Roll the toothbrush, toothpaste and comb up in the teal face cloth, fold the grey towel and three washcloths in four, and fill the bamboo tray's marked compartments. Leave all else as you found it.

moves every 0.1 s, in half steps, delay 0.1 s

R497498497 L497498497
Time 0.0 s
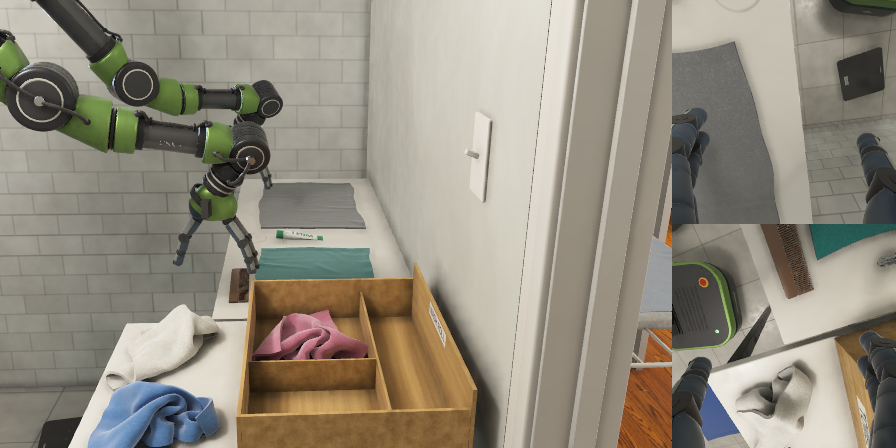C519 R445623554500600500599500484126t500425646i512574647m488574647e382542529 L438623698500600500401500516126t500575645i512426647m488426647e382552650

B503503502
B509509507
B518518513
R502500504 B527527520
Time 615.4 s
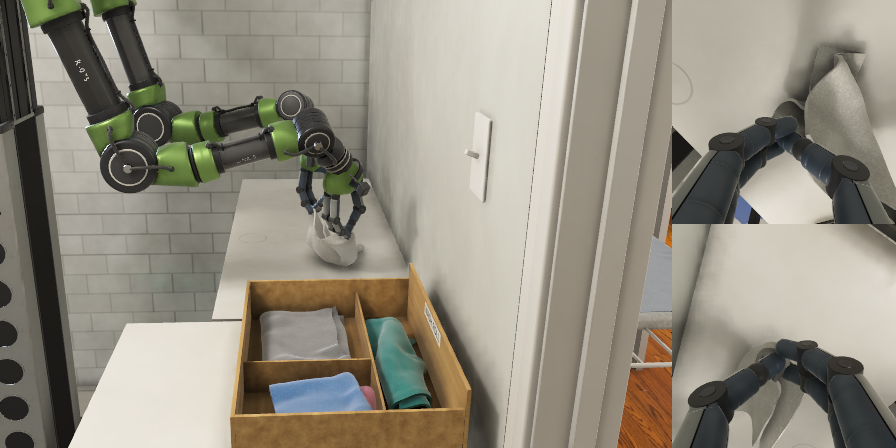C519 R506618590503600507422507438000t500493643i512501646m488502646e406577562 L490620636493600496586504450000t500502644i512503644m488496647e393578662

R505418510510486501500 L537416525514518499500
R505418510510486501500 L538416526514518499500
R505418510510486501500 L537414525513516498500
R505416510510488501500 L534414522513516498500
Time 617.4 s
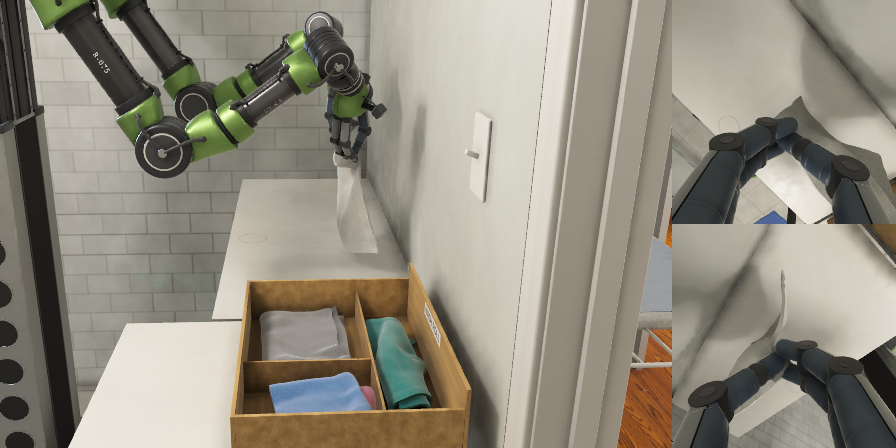C519 R509580595500598521434515427000t500493643i512501646m488502646e422569562 L505579646498599516571513431000t500501644i512503644m488496647e420566659

hold
hold
hold
hold
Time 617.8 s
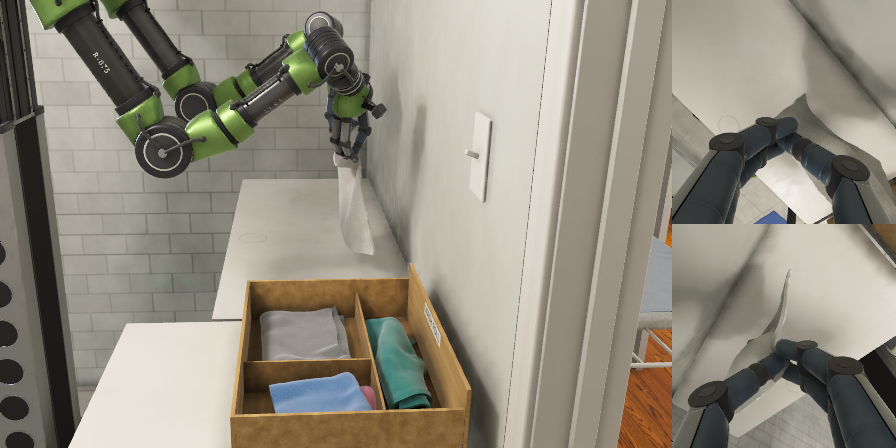C519 R509580595500598521434515427000t500493643i512501646m488502646e422569562 L505579646498599516571513431000t500501644i512503644m488496647e420566659

hold
hold
hold
hold
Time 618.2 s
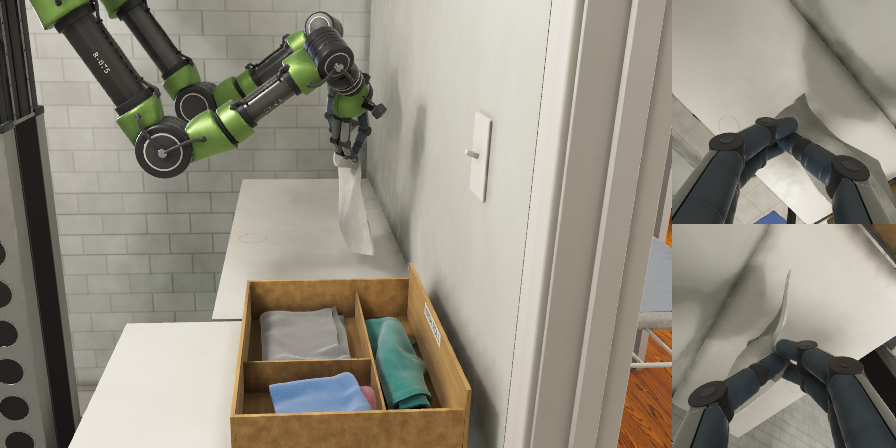C519 R509580595500598521434515427000t500493643i512501646m488502646e422569562 L505579646498599516571513431000t500501644i512503644m488496647e420566659

hold
hold
hold
hold
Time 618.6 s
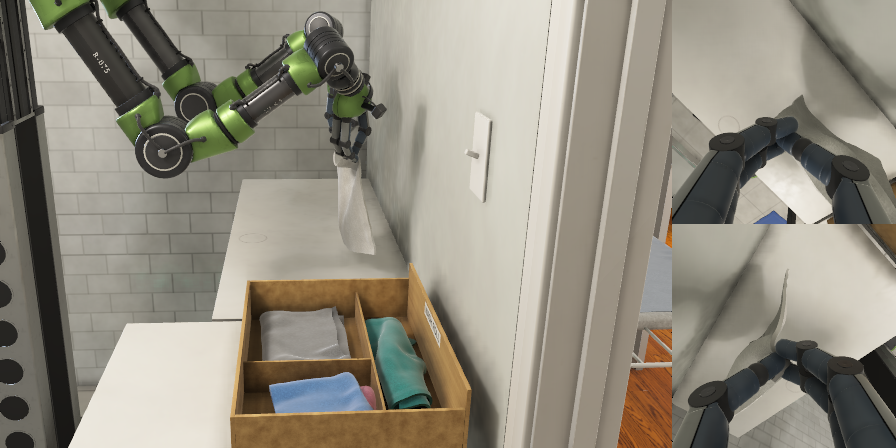C519 R509580595500598521434515427000t500493643i512501646m488502646e422569562 L505579646498599516571513431000t500501644i512503644m488496647e420566659

hold
hold
hold
hold
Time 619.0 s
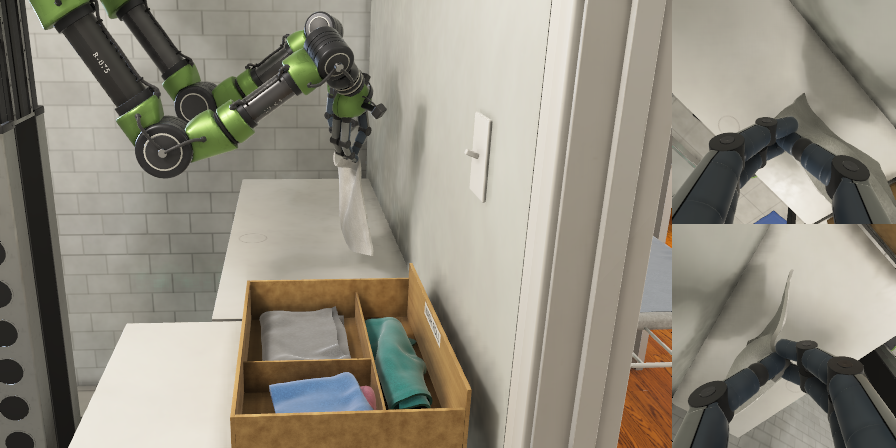C519 R509580595500598521434515427000t500493643i512501646m488502646e422569562 L505579646498599516571513431000t500501644i512503644m488496647e420566659

hold
hold
hold
hold
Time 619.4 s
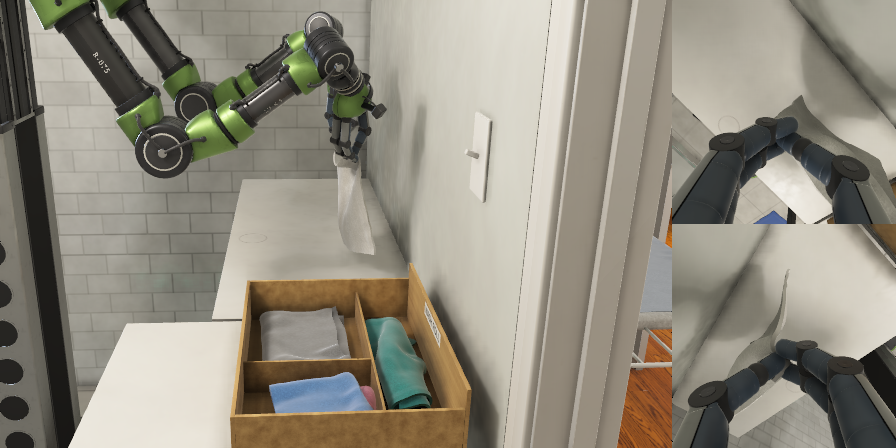C519 R509580595500598521434515427000t500493643i512501646m488502646e422569562 L505579646498599516571513431000t500501644i512503644m488496647e420566659

hold
hold
hold
hold
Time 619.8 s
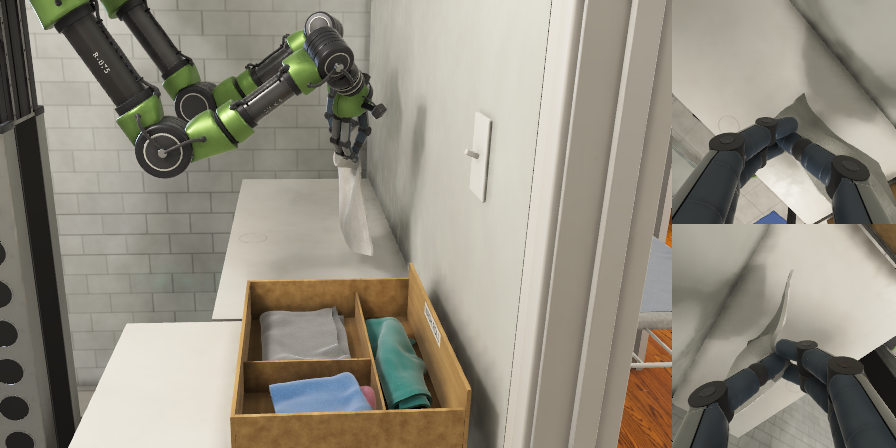C519 R509580595500598521434515427000t500493643i512501646m488502646e422569562 L505579646498599516571513431000t500501644i512503644m488496647e420566659

R503522500 L507508501501500499500
R508546497 L517518505
R508566497 L519528506500502497500
R501568496501498499500 L507534507
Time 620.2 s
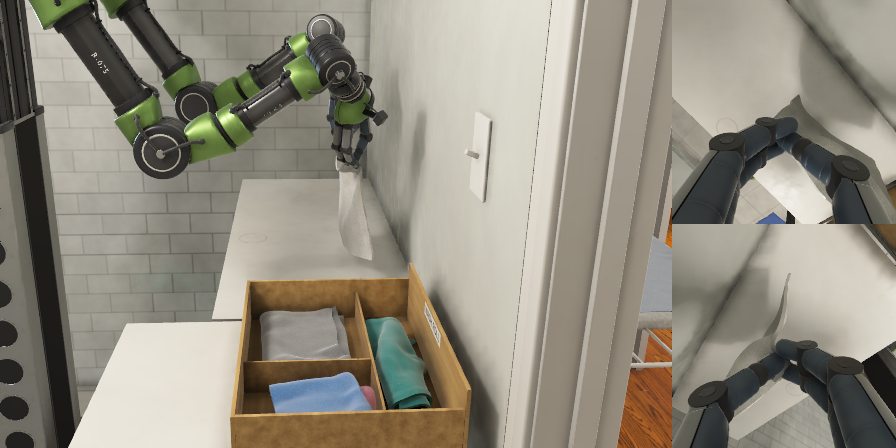C519 R510584594500598521434515427000t500493643i512501646m488502646e421570562 L507581646498599517571513431000t500501644i512503644m488496647e420566659

R473562494500496497500 L472538504497504497500
R440552494498496496500 L436540502497504497500
R415546493 L408544500496504496500
R405542495498500496500 L394544498495502493500
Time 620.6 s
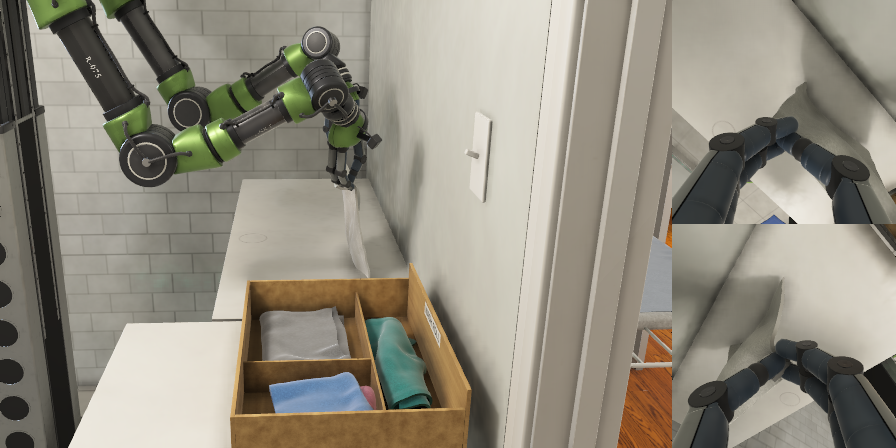C519 R505595593500598520435516425000t500493643i512501646m488502646e415573561 L503588647500599515570511429000t500501644i512503644m488496647e415569661

R408548495498500496500 L394552498494502495500
R413556494497500497500 L399560495494500495500
R422566494497500497500 L408574495496500496500
R429574495497500497500 L413582494496500496500
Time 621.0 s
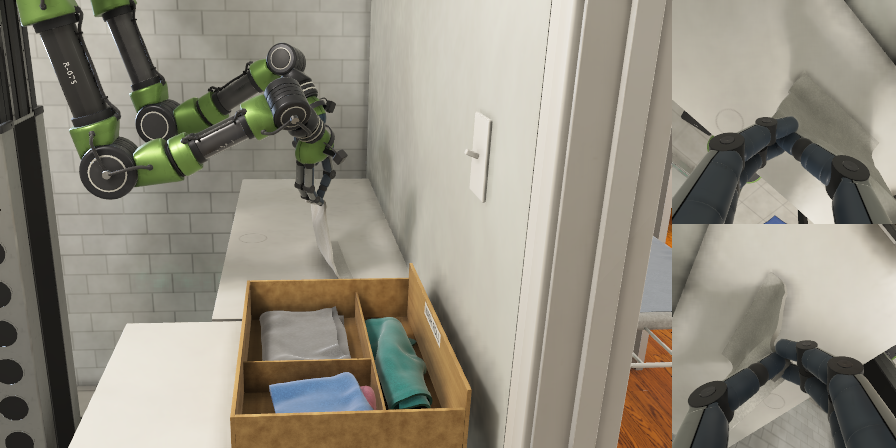C519 R490604592503598519436516425000t500493643i512501646m488502646e398579559 L485597646504599512570506429000t500501644i512503644m488496647e396577663

R433576496497500497500 L420588495496500496500
R438574497497500497500 L425588497494500495500
R443572497 L430588496494500495500
R450572498499500499500 L435586497496500496500
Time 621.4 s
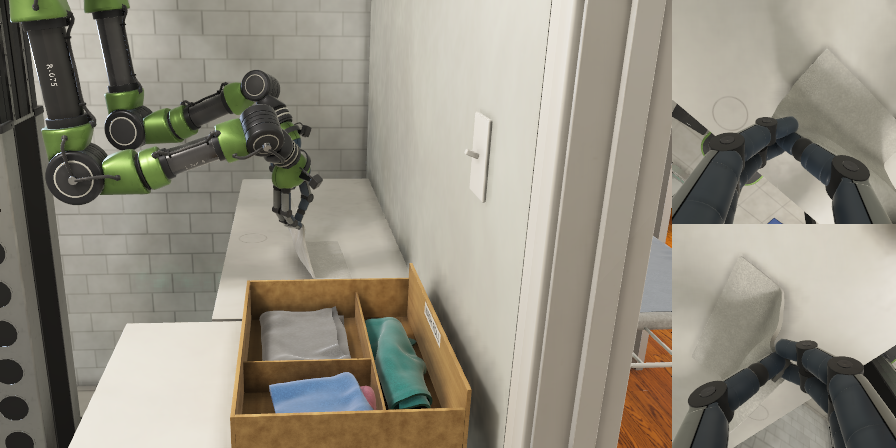C519 R479617591504598517436516425000t500493643i512501646m488502646e383581557 L472612645507599509570502429000t500501644i512503644m488496647e376581665

R456568498 L443580497496500496500
R462564498 L450576498496500496500
R467558497 L456568498496500496500
R473550497 L463556499496500496500
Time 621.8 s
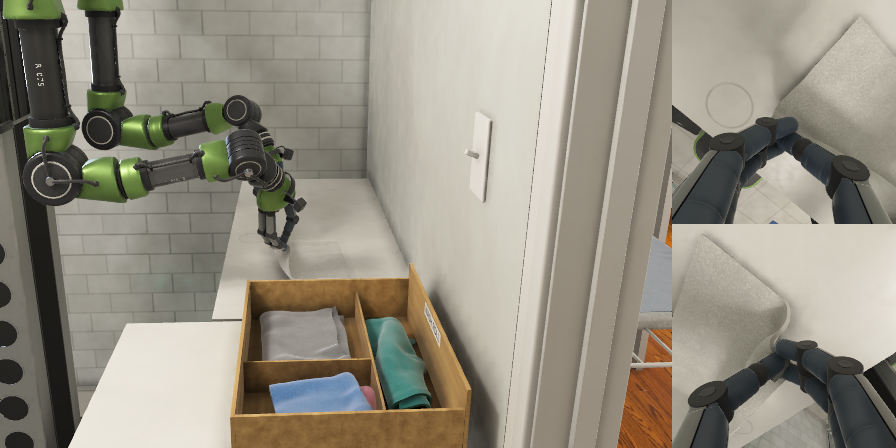C519 R472628591505598517436516425000t500493643i512501646m488502646e373582556 L462626644509599506570498429000t500501644i512503644m488496647e362581668

R483532498 L474536498
L487518499t500473481
hold
R497500500
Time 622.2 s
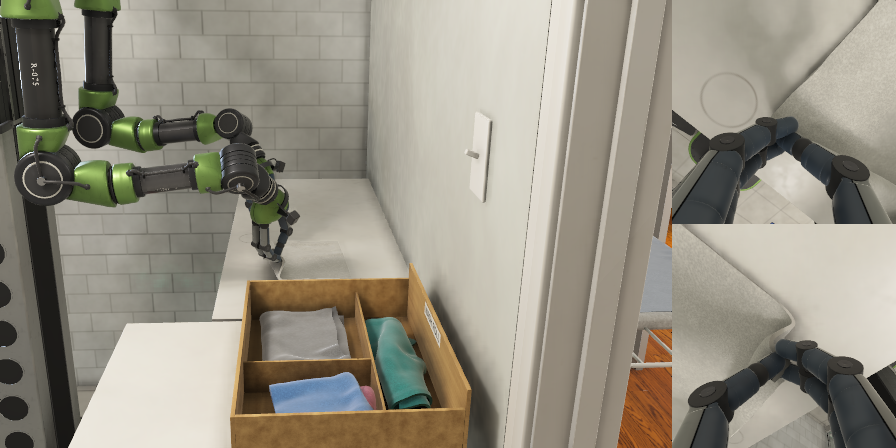C519 R469634591505598517436516425000t500493643i512501646m488502646e370581556 L459633644510599505570496429000t500501644i512503644m488496647e356581669

hold
hold
hold
R507486498503500503500 L507486501502500504500
R515476498506500508500 L519474503505500510500
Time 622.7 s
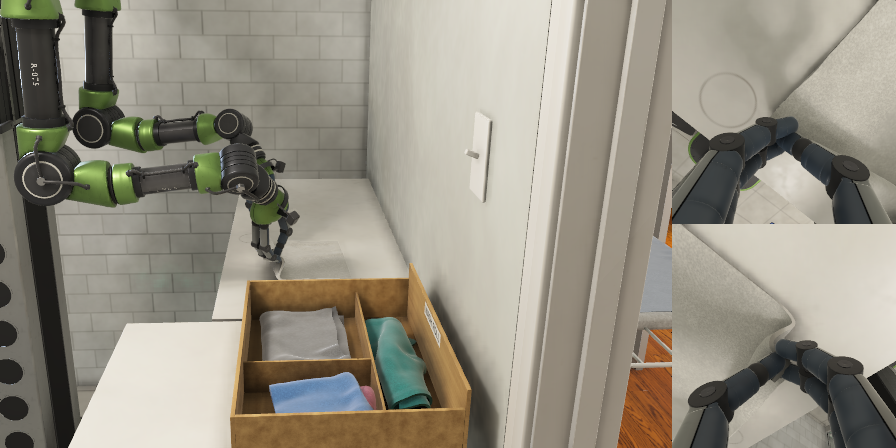C519 R469634591505598517436516425000t500493643i512501646m488502646e370581556 L459633644510599505570496429000t500501644i512503644m488496647e355581669

R530466497512498514500 L536464505506500514500
R537466498514496518500 L546462506508502518500
R547468499517496520500 L556464507508500521500
R552470499515496522500 L564468507510500522500
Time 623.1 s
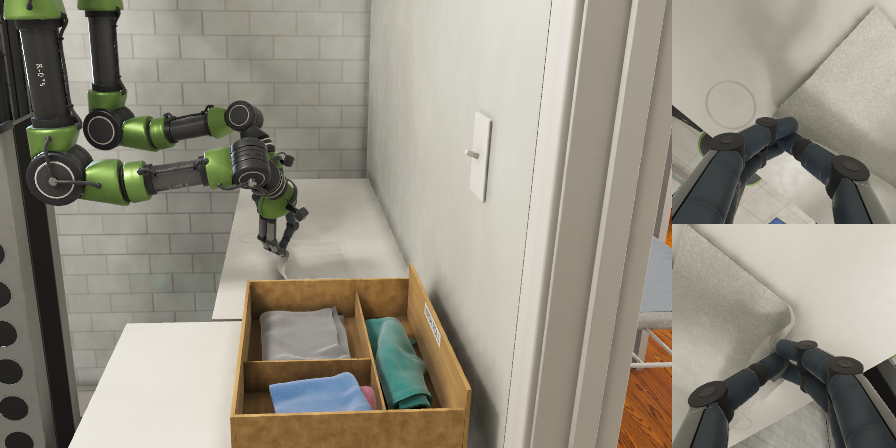C519 R473629591498597522435516425000t500493643i512501646m488502646e377582557 L464628645504600508570503429000t500501644i512503644m488496647e365582667

R557478500515496522500 L568476508508498521500
R557488500515496522500 L570488507508498521500
R555502502514496521500 L567502507505498518500
R550512502511498518500 L561514507505500515500
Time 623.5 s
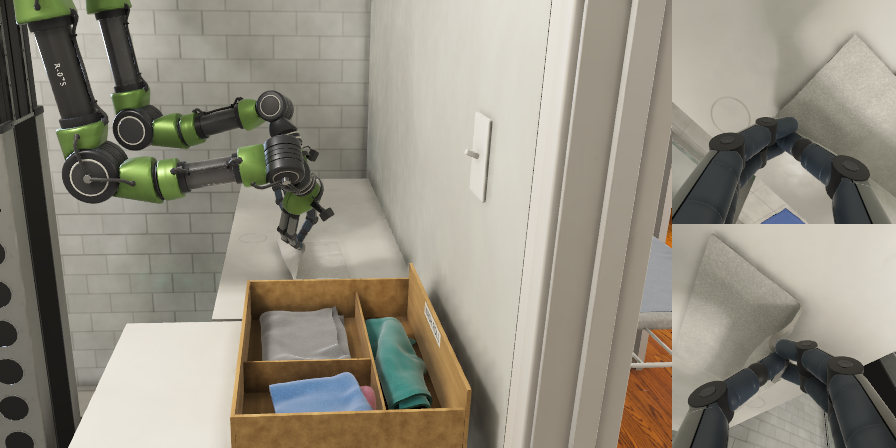C519 R483626591483593532435514425000t500493644i512501646m488502646e397579557 L476624646489599513569517430000t500501644i512503644m488496647e388580664

R544520502509498514500 L551524506505500513500
R536522503506498511500 L543526504503500511500
R521516500 L526518502
hold
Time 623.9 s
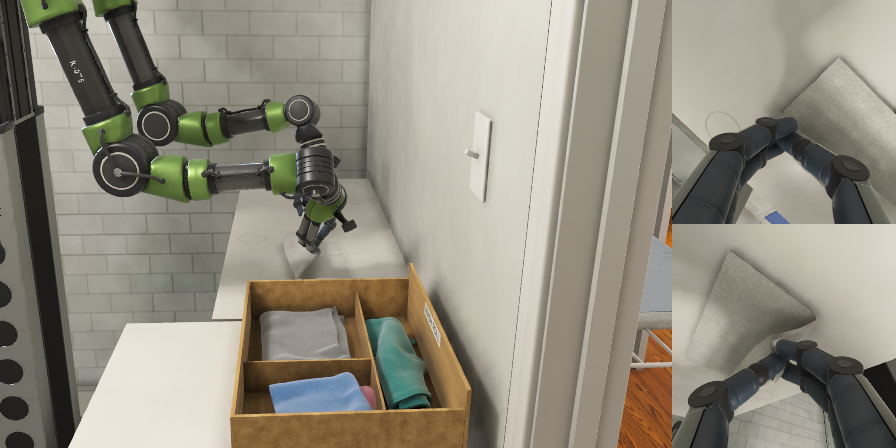C519 R490629591475590536435512425000t500493644i512501646m488502645e406577557 L485627647482597515568524430000t500501644i512503644m488496647e397577663

hold
hold
hold
hold
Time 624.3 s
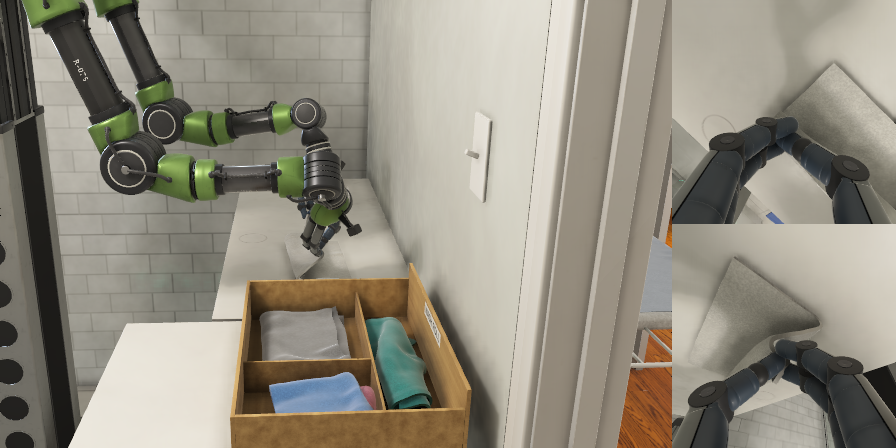C519 R492630591474589536435512425000t500493643i512501646m488502645e408576557 L486628647480597515567525430000t500501644i512503644m488496647e399576662

hold
R510502501497504503500 L507504501499498504500
R517506502496506507500 L516508503498496509500
R526510502492510512500 L523514505495496514500
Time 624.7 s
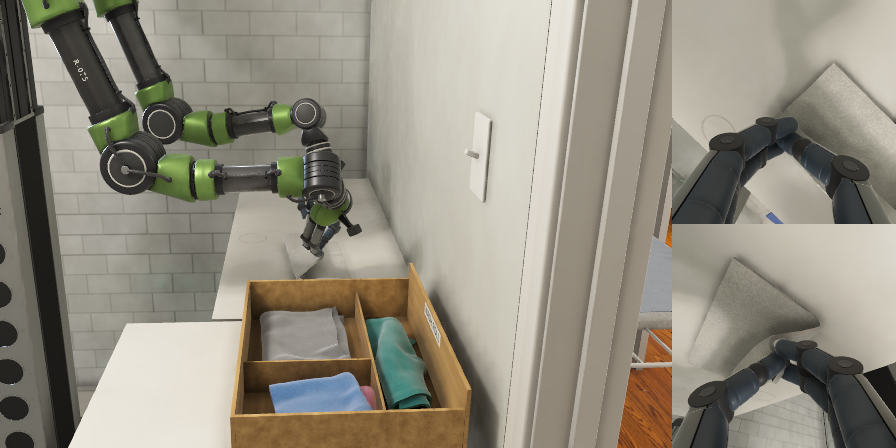C519 R492630591474589536435511425000t500493643i512501646m488502645e409576557 L486629647480597515567525430000t500501644i512503644m488496647e400576662

R531514501489510515500 L527518506495494517500
R534518501488512519500 L530522506492494520500
R534520501488512522500 L530524506492492520500
R534524501490512523500 L527528506491492522500
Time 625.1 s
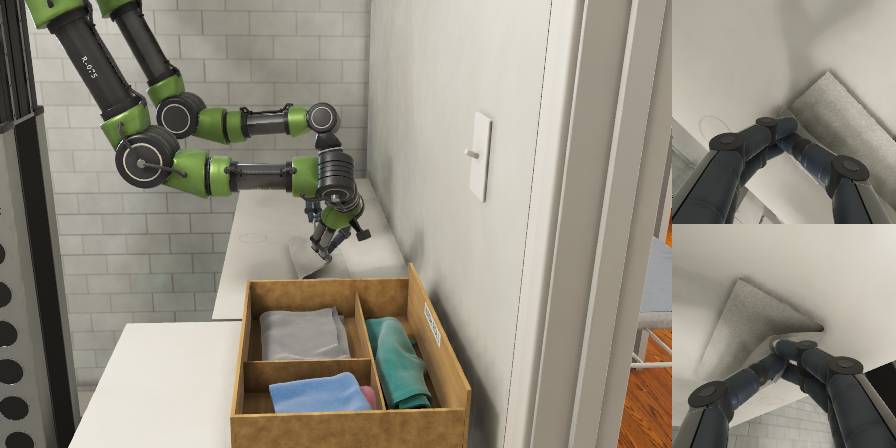C519 R497633592468589533430501429000t500493643i512501646m488502645e416573558 L491632648470595511567529432000t500501643i512503644m488496647e409572662

R531528501490512523500 L526530504491492522500
R527528500491512522500 L523530505492492520500
R520526502490510520500 L519528503492494517500
R513522501490508517500 L510524504494496513500
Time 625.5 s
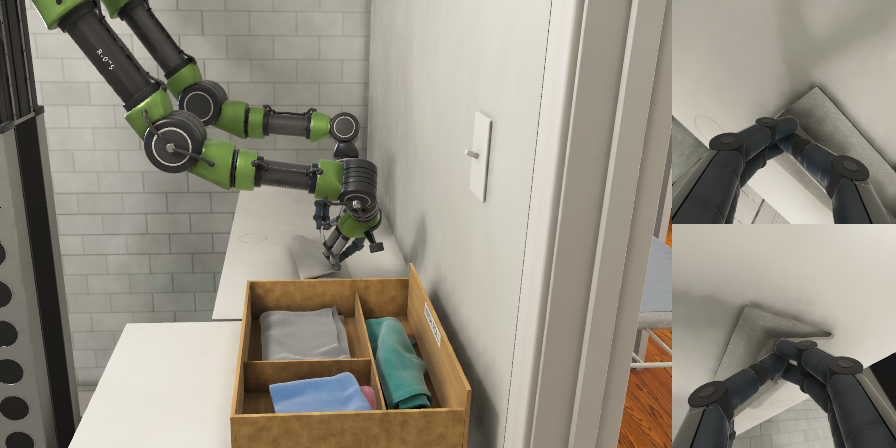C519 R503638592458585531426487434000t500493644i512501646m488502645e429565559 L496637649457590505566535433000t500501643i512503644m488496647e422564663

R507518501491508513500 L506520503495496509500
R501512499495506509500 L501512501
R499504499
L497500500500500500500
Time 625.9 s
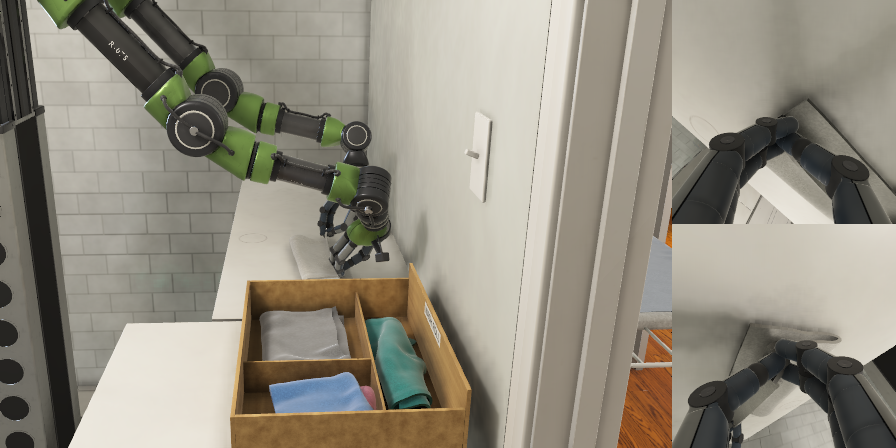C519 R505641592451582529425477438000t500493643i512501646m488502645e438558560 L497641649451587501565537434000t500501643i512504644m488496647e431558664

R497498500499500499500
R497498500
hold
Rt500524485i500481488m500481489 Lt500477484i500515490m500523486
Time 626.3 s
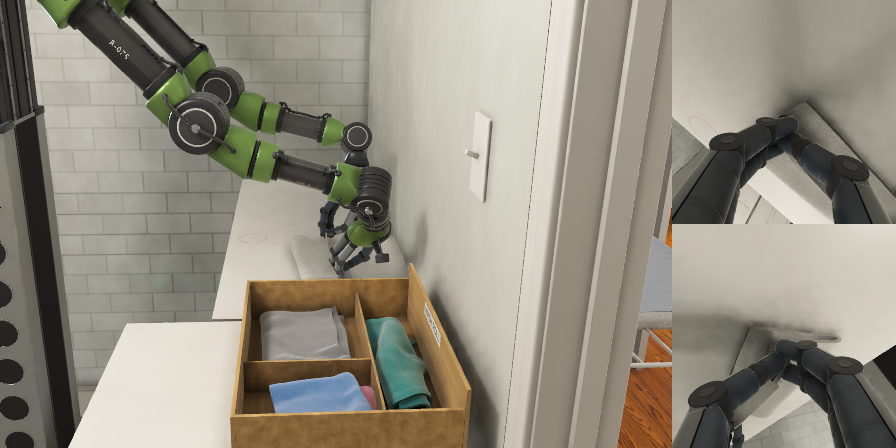C519 R505642592451582528425476439000t500493643i512501646m488502645e438558560 L497641649451587501565537434000t500501643i512504644m488496647e431557664

Rt500510494i500496495m500496496 Lt500493494i500500497m500508494
Rt500492501i500513500m500513501 Lt500513501i500483502m500490499
Rt500485502i500518500m500519501 Lt500521503i500478503m500483500
Rt500483503i500519501m500519501 Lt500524504i500480503m500481501
Rt500490502i500512501m500511501 Li500487502
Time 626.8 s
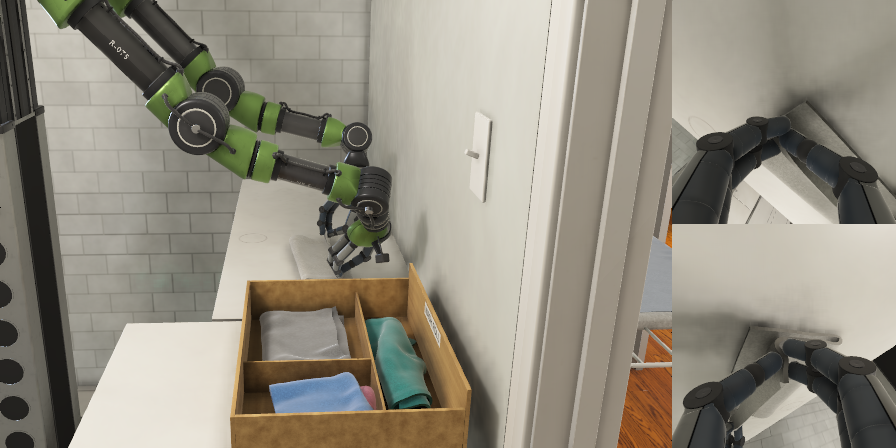C519 R505642592451583528425476439007t500487644i512511645m488512646e438558560 L498642649451587501565537434002t500510644i512492645m488489646e431557664

Rt500497501i500505501m500504501 Lt500505500m500496500
Ri500500501m500499500 Lt500499500
Rt500501500i500499500m500499500 Lm500502500
hold
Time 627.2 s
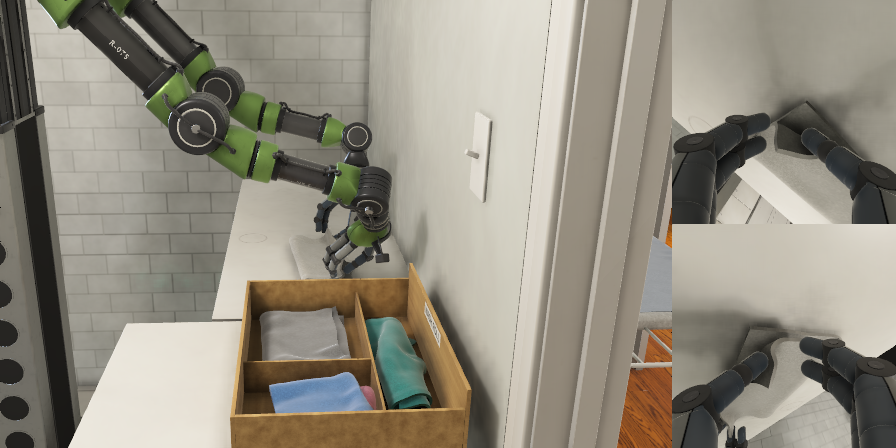C519 R505642592451583528424476439028t500477646i512522647m488522647e438558560 L498642649451587501565537434028t500524646i512480647m488478647e431557664

hold
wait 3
R494496500
hold
hold
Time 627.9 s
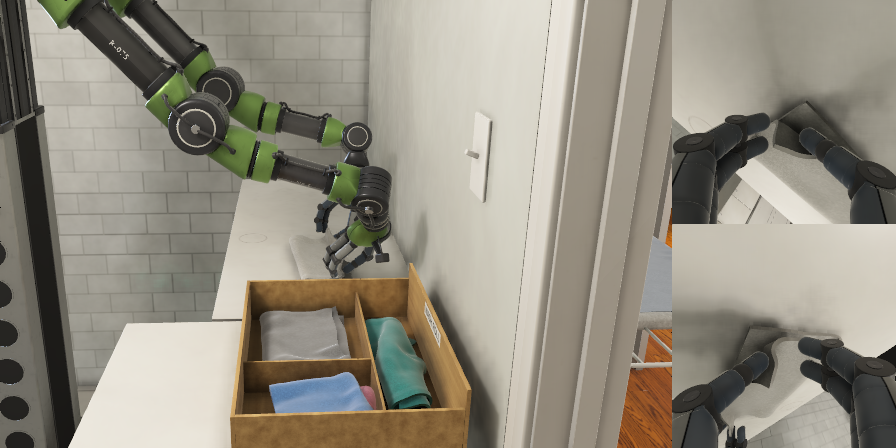C519 R505641592451583528424476439026t500478646i512521646m488521647e438558560 L498642649451587501565537434026t500523646i512479647m488479647e431557664

hold
hold
R499498501500498494500 L497498500498502493500
R501498501498494487500 L499496499496502486500
R501496501496492480500 L499496501496504480500
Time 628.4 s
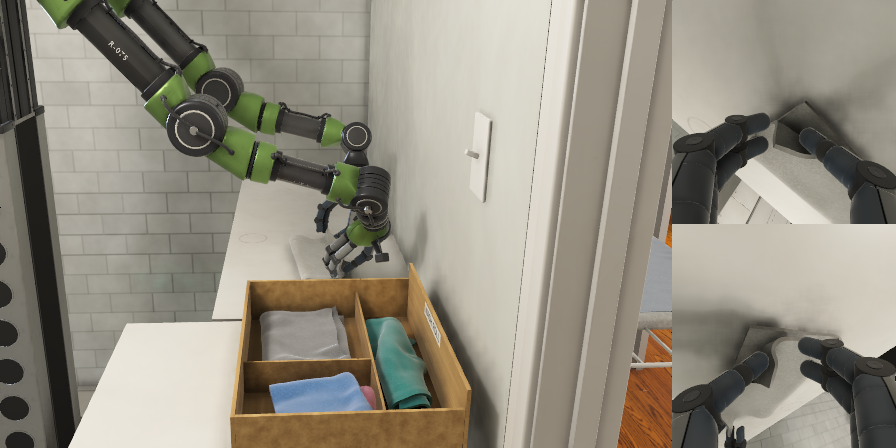C519 R505642592452583528425477438026t500478646i512521646m488521647e437559560 L498642649453588501565536433026t500523646i512479647m488479647e431558664

R501496501495490476500 L501496501495504476500
R504496501494490471500 L503496503494504473500
R507496501494488468500 L504496501494504471500
R511496502494488465500 L507496501494504468500
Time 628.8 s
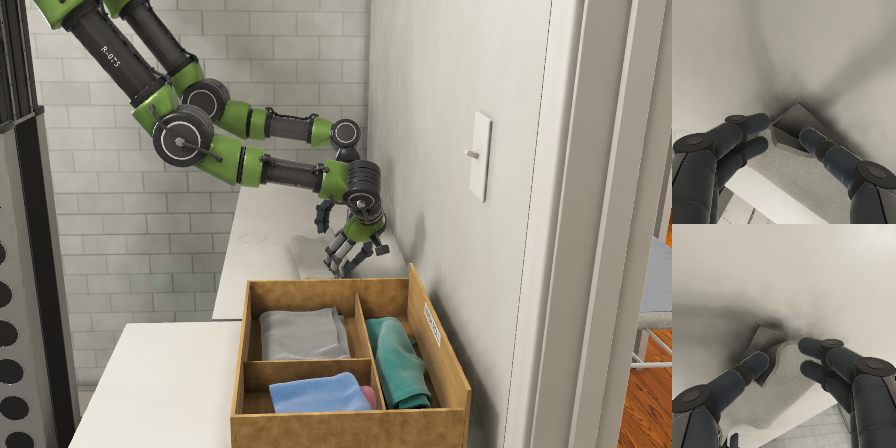C519 R506641592464590523426487435026t500478646i512521646m488521647e431564561 L499641649466594499568524431026t500523646i512479647m488479647e422565665

R514496502493488464500 L510498501494504465500
R517494502495488461500 L516496503492504461500
R520490502495488458500 L519492503492502461500
R517484502495488461500 L516484503494500465500
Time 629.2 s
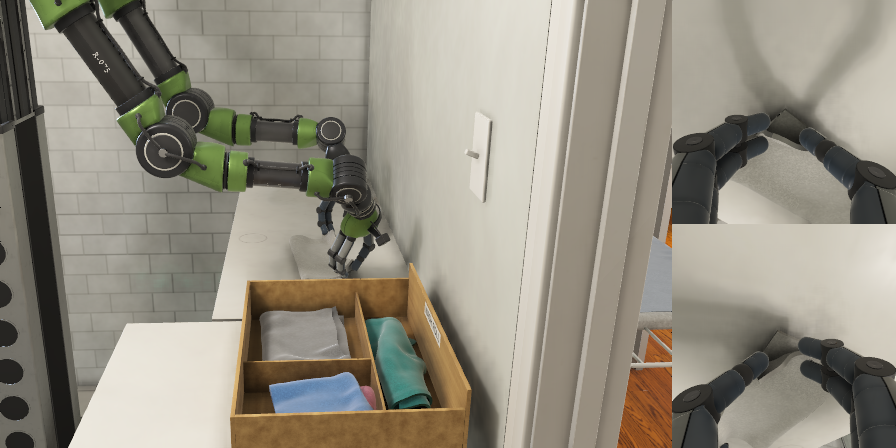C519 R510641592486597517430502429026t500478646i512521646m488521647e421570561 L502641650489599496570505428026t500523646i512479647m488479647e410572666

R513476504491486468500 L509476505497500470500
R504458504488482478500 L499456510498504479500
R500440503485478487500 L488436516499506486500
R493438505485476492500 L481428521501508493500
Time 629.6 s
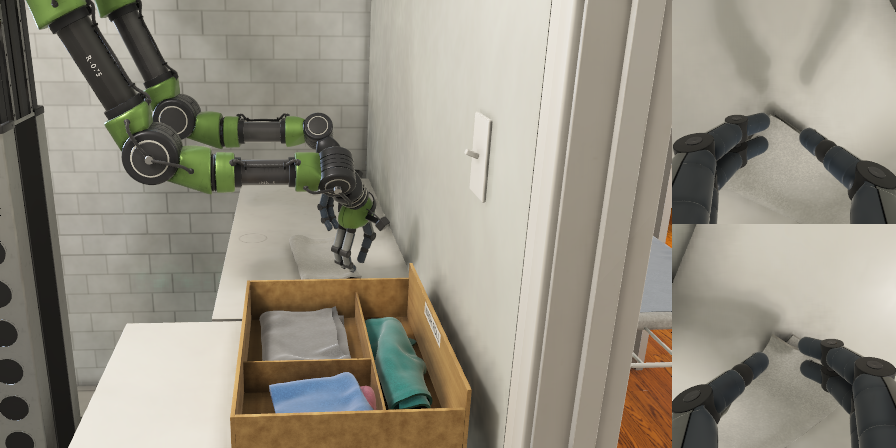C519 R512636593499599512437509423026t500478646i512521646m488521647e416573561 L503636651503600494569494428026t500523646i512479647m488479647e404575666

R492444506488478495500 L474432525503506497500
R489456506491480498500 L470440527503506500500
R487464505494482500500 L466448529
R485470505496484499500 L463454529503504503500
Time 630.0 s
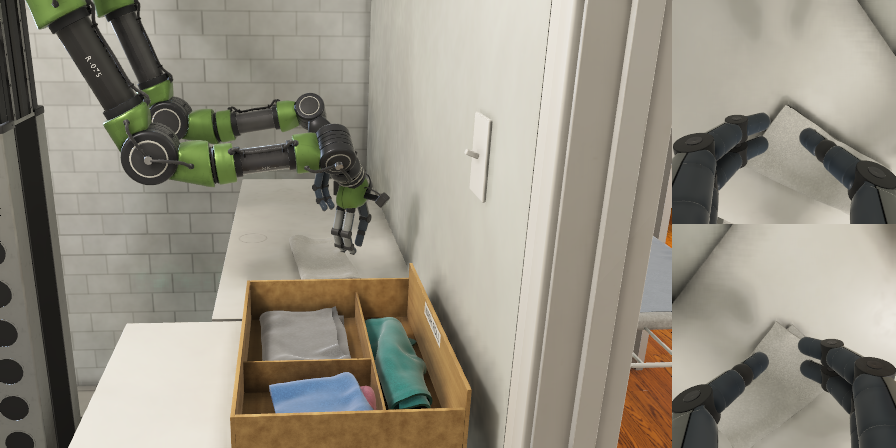C519 R511627593502600505448505415026t500478646i512521646m488521647e415573562 L499625655505600495566493425026t500523646i512479647m488479647e399576668

R483476506497486500500 L462460527
R483484506497488500500 L463466526502502504500
R483490506499490501500 L467474524502502504500
L477484517
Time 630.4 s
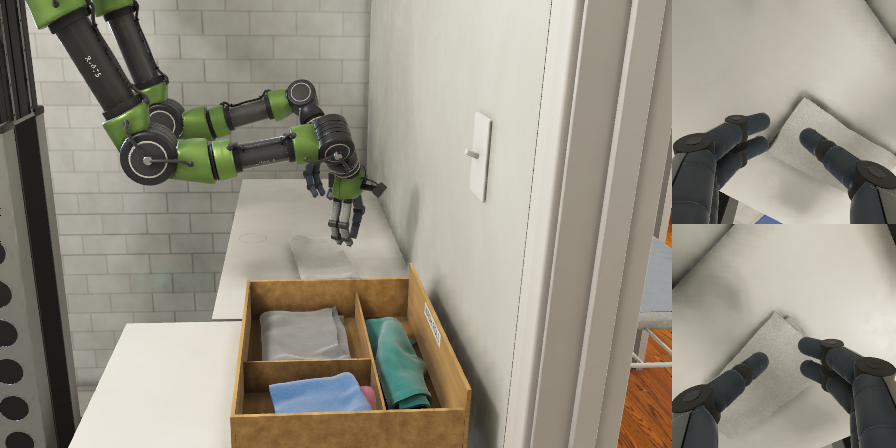C519 R508623594501600503455503411026t500478646i512521646m488521647e414573563 L493618660504600496565495424026t500523646i512479647m488479647e395578669

R493496502
L494496503501500501500
hold
hold
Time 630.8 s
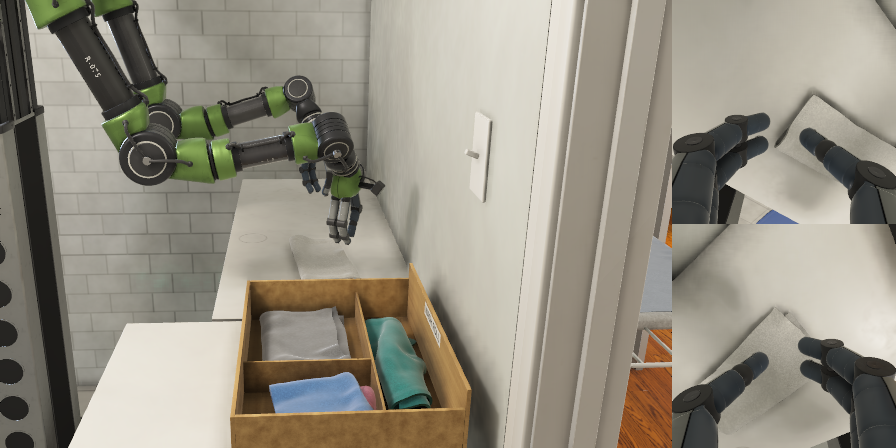C519 R508623595501600503457503410026t500478646i512521646m488521647e414573563 L491617661502600497565496424026t500523646i512479647m488479647e394578669

hold
hold
hold
R500500500
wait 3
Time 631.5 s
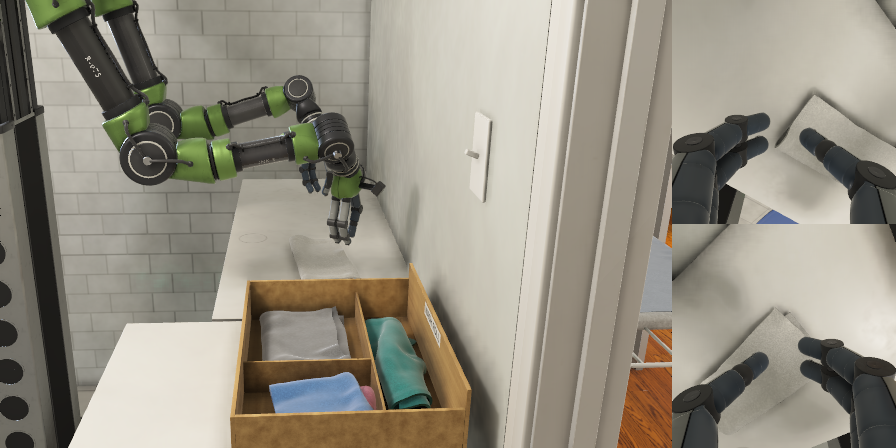C519 R508623595501600503456503410026t500478646i512521646m488521647e414573563 L491617661502600497565496424026t500523646i512479647m488479647e394578669

R492498512499492499500t500496500i500504500m500504500 L490490505t500503500i500496500m500496500
R486500525497484500500t500488500i500512500m500512500 L484482512503500500500t500512500i500487500m500488500
R479502538497476500500m500511500 L474472520504502501500t500520500i500480500m500480500
R477504544497472500500 L466468526504502504500t500525500i500475500m500475500
R473506551497468500500 L458466529t500526500i500473500m500473500
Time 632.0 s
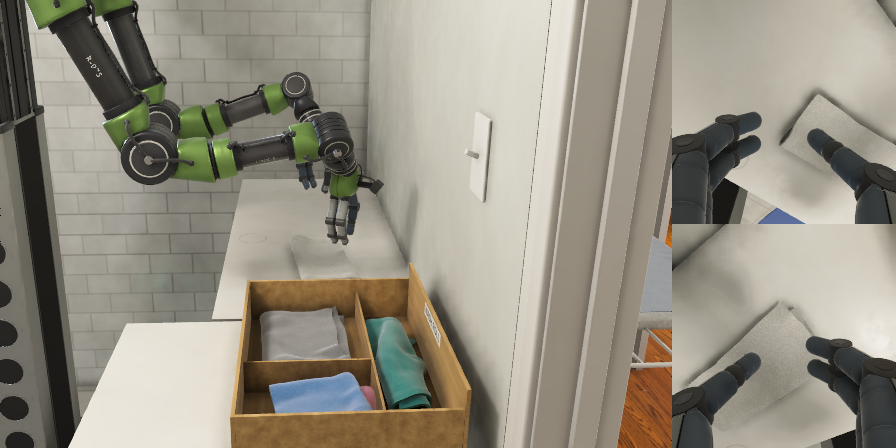C519 R506624598501600502463502407044t500469646i512530647m488530647e414573564 L489614663502600498564497424047t500533646i512469647m488469647e393578669

R470510554497464500500 L452466532503502503500t500523499i500476499m500476499
R467516557497460500500 L446466535
R463522558500458500500 L440466540501502501500
R462530560500458500500 L433470541m500497500
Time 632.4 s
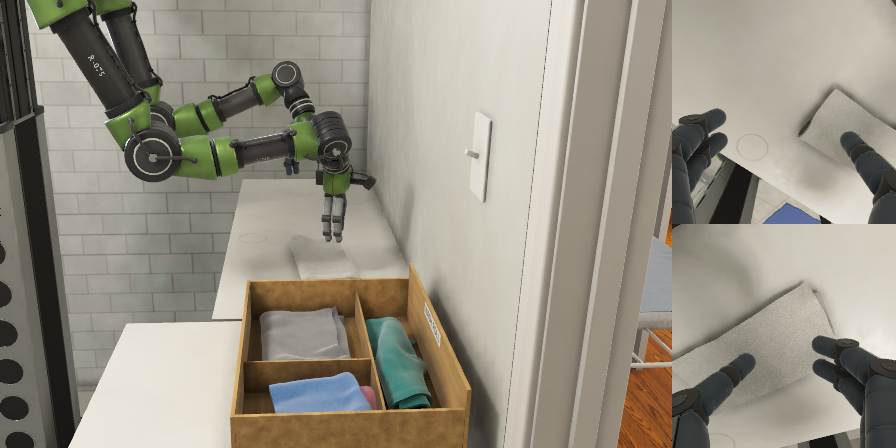C519 R501625607501600500483500401050t500466646i512533647m488533647e415573567 L482609669501600500563499423105t500562646i512440647m488440647e388579670

R463538556500460500500 L428472543500502500500i500499500
R470542545500466500500 L427476539500504500500
R476544532501472501500 L427478536501504501500
R484542521501480501500 L432482530501504501500
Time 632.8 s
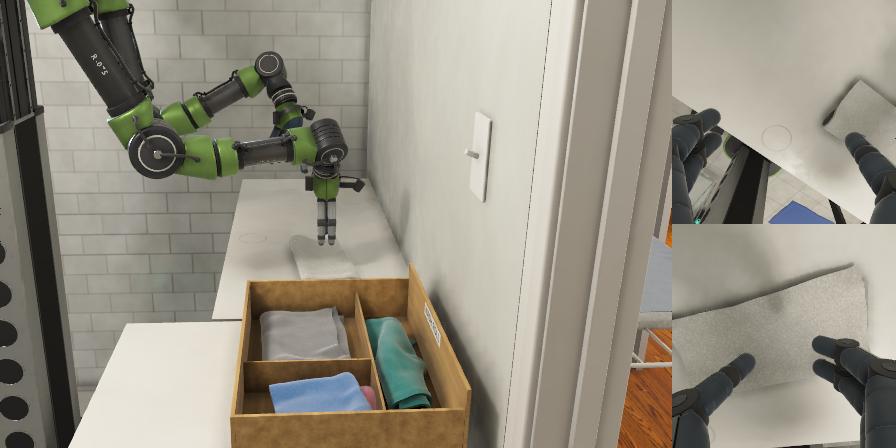C519 R495632618500600500509500400050t500466646i512533647m488533647e415572571 L469603677501600500562499422110t500564645i512437646m488437646e379581670

R489540512500486500500 L435484527501504501500
R493536507501492499500 L440488521500506503500
R494532503501494499500 L448490518
R494520500 L467494510
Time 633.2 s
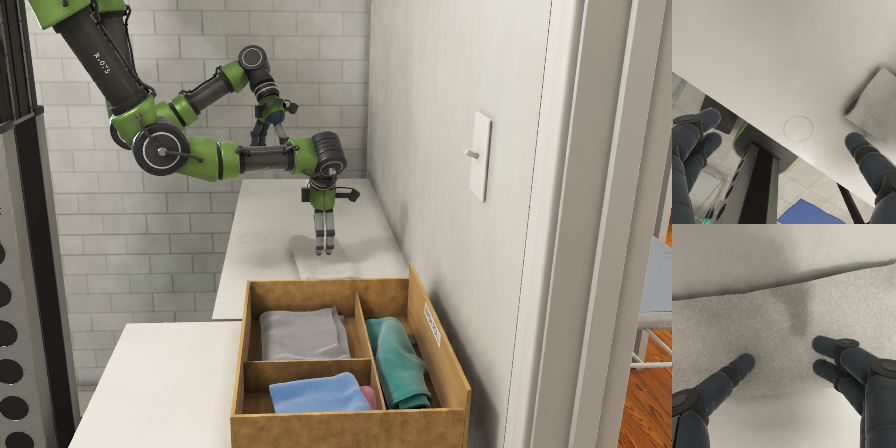C519 R494639620500600500517500401050t500466646i512533647m488533647e416571572 L459601681501600500560500420110t500564645i512437646m488437647e374582669

L483496504500502500500
R499502499500500500500
hold
hold
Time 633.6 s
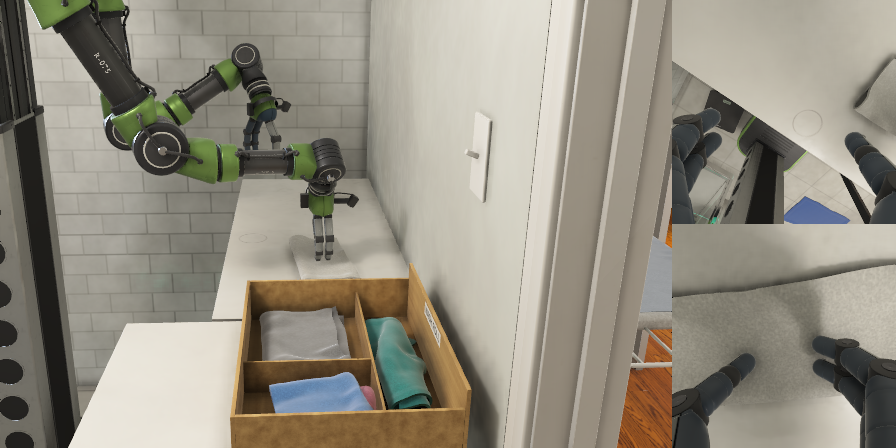C519 R493641620500600500518500402050t500466646i512533647m488533647e416571572 L455601682500600500559500419110t500564645i512437646m488437647e371582668

hold
hold
R499500499
R499504499
R499504499
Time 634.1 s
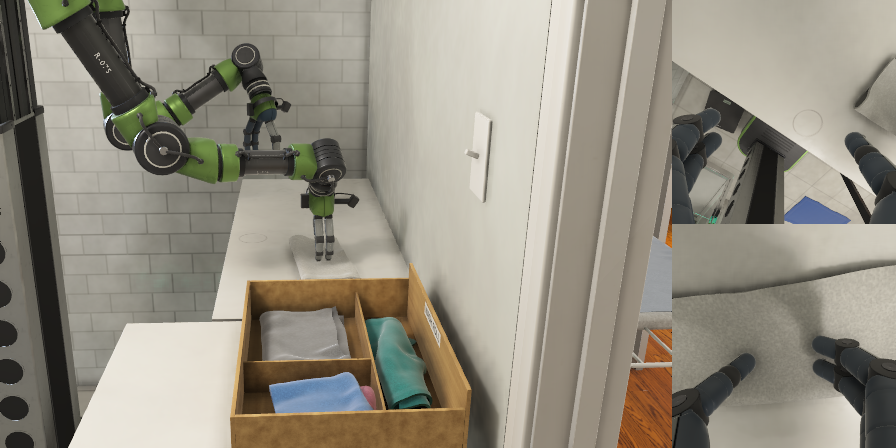C519 R493642620500600500518500402050t500466646i512533647m488533647e417571572 L455601682500600500559500419110t500564645i512437646m488437647e371582668

R499504499
R499504499
R496504499
R496504499
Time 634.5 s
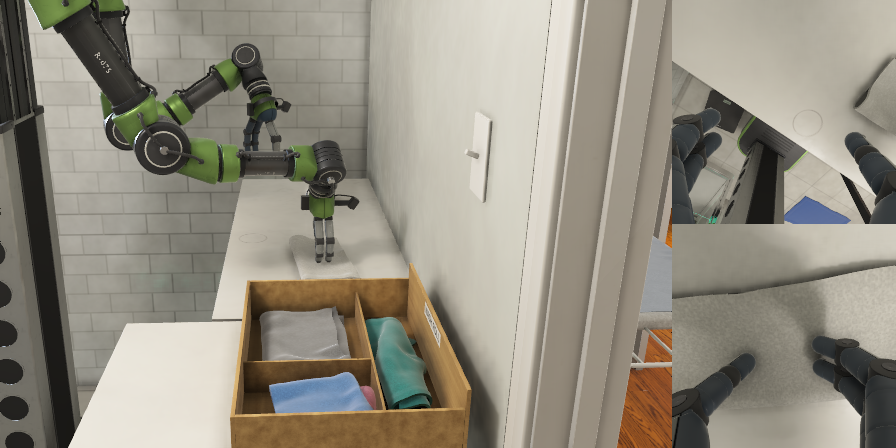C519 R493643620500600500518500402050t500466646i512533647m488533647e417571572 L455601682500600500559500419110t500564645i512437646m488437647e371582668

R497504500
R499506499
hold
R499504499
